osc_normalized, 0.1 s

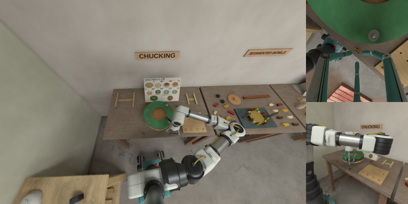R 322 -234 63, 0 0 -100, 9 -100 0, 38, tips 0 -25 199, 22 13 200, -22 13 200. Base. Head -10 58. Camera 88 -21 1006, 52 -9 -85, -17 -98 0

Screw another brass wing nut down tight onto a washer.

[0.002, 0.000, -0.070, 0.000, 0.000, 0.000, 0.57, 0.000, 0.000, 0.000, 0.000, 0.000, 0.000, 0.000, 0.000, 0.000, 0.000, 0.000, 0.000, 0.000, 0.000]
